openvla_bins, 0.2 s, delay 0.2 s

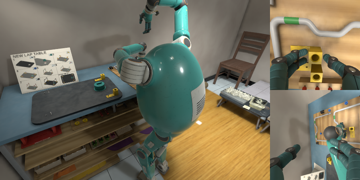R 59 -460 1051, -20 27 94, 39 90 -18, 69, tips 0 -44 145, 12 43 147, -12 43 147. L 59 -157 1295, 1 83 55, 82 -32 47, 37, tips 0 28 146, 12 -25 147, -12 -26 147. Base. Camera 1466, -1 -84 -54

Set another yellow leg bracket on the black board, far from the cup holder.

128 128 128 128 128 128 141 128 128 128 128 128 128 128 128 128 128 128 129 128 128 128 24 128 125 128 128 131 128 128 130 128 128 128 128
